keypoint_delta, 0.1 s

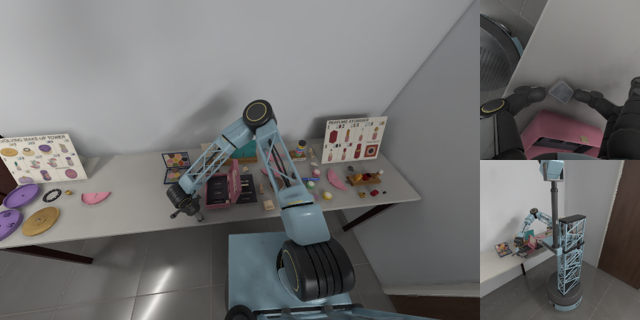R -254 896 361, 1 98 17, -62 -13 77, 47, tips 0 -36 158, 30 125 157, 0 34 161, -30 124 157. Base. Camera 1704, 0 78 63, 100 0 0

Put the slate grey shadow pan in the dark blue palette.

R500500500496499504502500497t500502500i500500500m500497499r500500500 B500500500
